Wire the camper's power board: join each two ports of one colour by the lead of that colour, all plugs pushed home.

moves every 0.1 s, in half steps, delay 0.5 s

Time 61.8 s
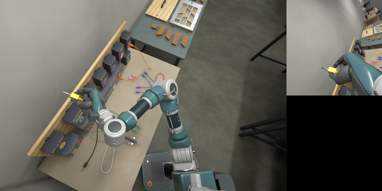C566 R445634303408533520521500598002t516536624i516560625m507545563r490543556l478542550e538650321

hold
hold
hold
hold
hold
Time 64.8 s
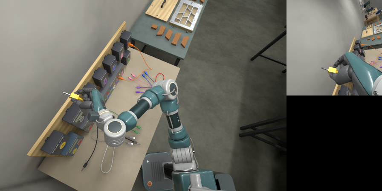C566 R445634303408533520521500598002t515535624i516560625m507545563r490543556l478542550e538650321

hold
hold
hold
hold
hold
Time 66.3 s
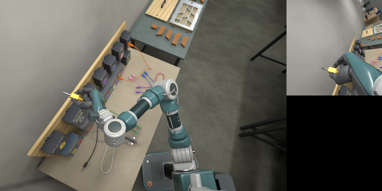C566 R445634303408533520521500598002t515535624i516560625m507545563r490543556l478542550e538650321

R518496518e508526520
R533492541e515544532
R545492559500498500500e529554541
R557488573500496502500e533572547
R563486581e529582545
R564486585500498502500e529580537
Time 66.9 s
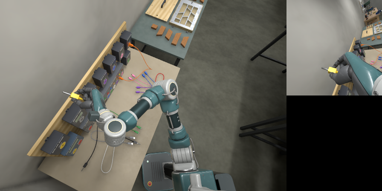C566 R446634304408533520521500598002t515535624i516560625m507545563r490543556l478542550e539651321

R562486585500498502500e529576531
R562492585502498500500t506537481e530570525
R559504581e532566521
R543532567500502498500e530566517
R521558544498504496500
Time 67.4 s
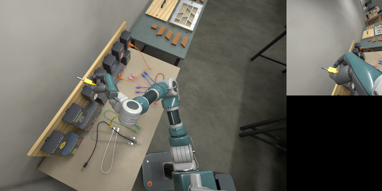C566 R456632318407533518519500598002t515535624i516560625m507545563r490543556l478542550e545666331

R494580512498508492500
R474590484498510490500
R463592467498510490500
R461592463498508490500
R465590459498504490500
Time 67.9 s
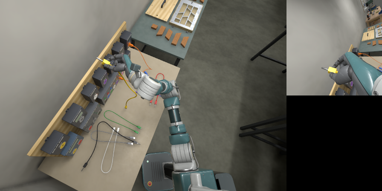C566 R473633343407533516517500599002t516535624i516560625m507545563r490543556l478542550e553684338

R469588453496500488500
R473584445496496486500
R475582440496494486500
R479578434496490484500
R483574430496486484500
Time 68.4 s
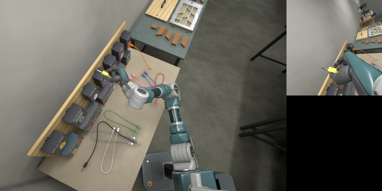C566 R466657341412541523525500597002t516535624i516560625m507545563r490543556l478542550e556691339

R485572428496482484500
R485572428496482482500
R485572426498482482500e480482494
R485570426498482482500
R485568426498484484500
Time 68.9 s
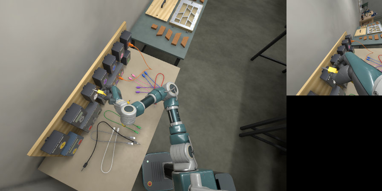C566 R458681327417552518521500598002t516535624i516560625m507545563r490543556l478542550e552690338

R483574426498486484500
R481574428500490486500
R479576428500496488500e431470467
R477576430500504490500
R475576432500508492500
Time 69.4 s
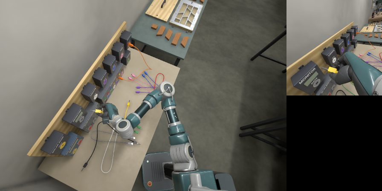C566 R454702307424565504505500600002t516535624i516560625m507545563r490543556l478542550e546686336

R473580432498512494500
R471580433498518496500
R471578435500520498500
R471578433500520498500
R471578435498522498500
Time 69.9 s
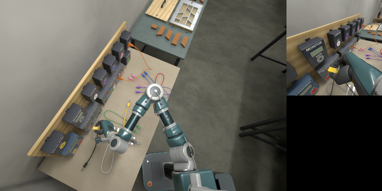C566 R448723287432574500500500600002t516535624i516560625m507545563r490543556l478542550e527679328

R471580435498522498500
R469580437500520498500
R465578439500520498500
R461576447498518498500
R457570459498516498500
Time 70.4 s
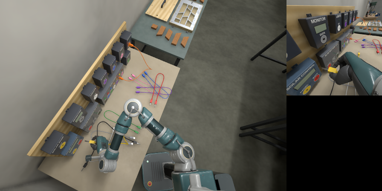C566 R440746270436576511516500599002t516535624i516560625m507545563r490543556l478542550e501683307

R456552479498512498500
R458534495500506500500
R468516503
R482506506
R494500504
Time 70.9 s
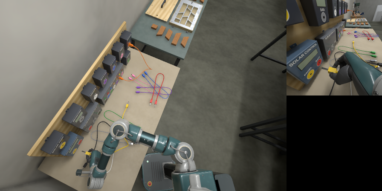C566 R431766256440577522534500594002t516535624i516560625m507545563r490543556l478542550e486698283

hold
R502498498
hold
hold
hold
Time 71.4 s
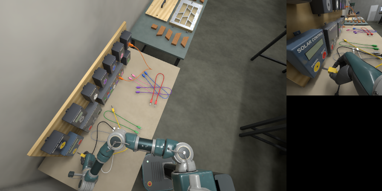C566 R421777252443578526541500591002t516535624i516560625m507545563r490543556l478542550e484705272

hold
R494496500498502498500
R488494502496504494500
R488494502498504494500
R490496502
R492498502500502500500
R494498504
R492498504
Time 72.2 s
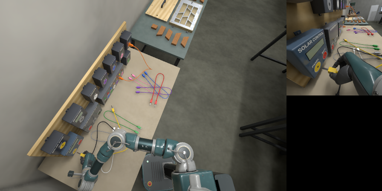C566 R420777253443578526541500591002t516535624i516560625m507545563r490543556l478542550e484705272

R490498504
R490498504
R490498504
R490498504
R492498504
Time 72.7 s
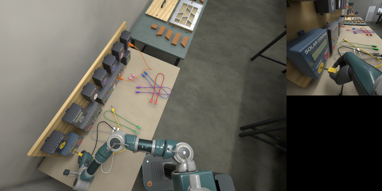C566 R416777254446580526543500590002t516535624i516560625m507545563r490543556l478542550e483705270

R492496504
R492498502
R494498500
hold
hold
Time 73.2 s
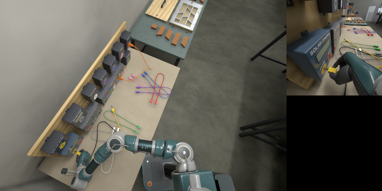C566 R413777256446580526543500590002t516536624i516560625m507545563r490543556l478542550e483706269

R500498500504498508500t506542475i509459474
R502500500510498522500t506543474i509458473
R502502498515500532500
R502504498517500536500
R502504498517500536500
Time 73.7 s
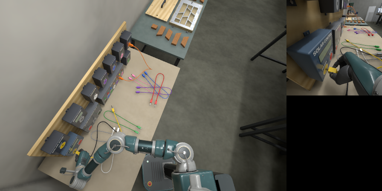C566 R412777256446580526544500590002t515536624i516561625m507545563r490543556l478542550e483706268

R500504500517500536500t508542474i510455472
R496502500513500528500
R492500504
R488498506502498506500
R482498506
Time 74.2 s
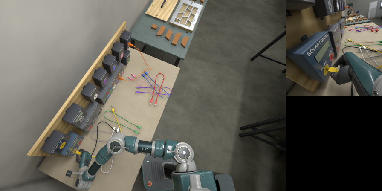C566 R411777256432565533543500590001t514538623i515563625m507545563r490543556l478542550e483708267

R478498508
R476496510500500502500
R476496512
R476498510500500502500
R480496508
